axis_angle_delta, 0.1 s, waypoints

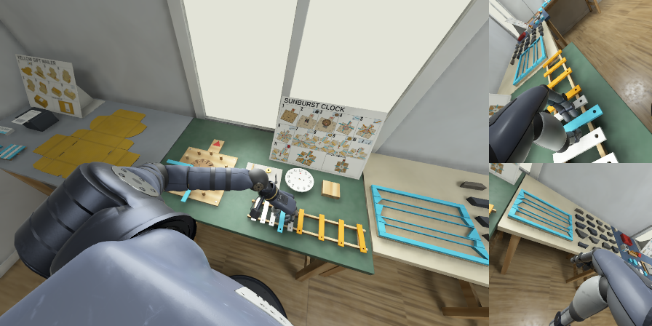R 351 -481 242, 0 0 -100, 100 0 0, 96, tips 15 -12 123, 21 106 124, 4 106 125, -13 107 122, -28 104 102. L 411 106 29, 2 -5 -100, -38 92 -5, 20, tips 15 -30 124, 24 -64 126, 6 -64 126, -10 -40 66, -21 -39 59. Base. Head 39 52. Camera 109 48 704, 48 39 -78, 63 -78 0

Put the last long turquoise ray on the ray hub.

right position: 0.0 0.0 0.0; rotation: -0.17 -0.71 0.68 0.9; thumb: 0.0 0.0 0.0; index: 0.0 0.0 0.0; middle: 0.0 0.0 0.0; ring: 0.0 0.0 0.0; little: 0.0 0.0 0.0
left position: -0.1 0.0 -0.5; rotation: -0.27 0.62 0.74 0.6; gripper: 2.0; thumb: 0.0 0.0 0.0; middle: 0.0 0.0 0.0; ring: 0.0 0.0 0.0; little: 0.0 0.0 0.0
base: 0.0 0.0 0.0
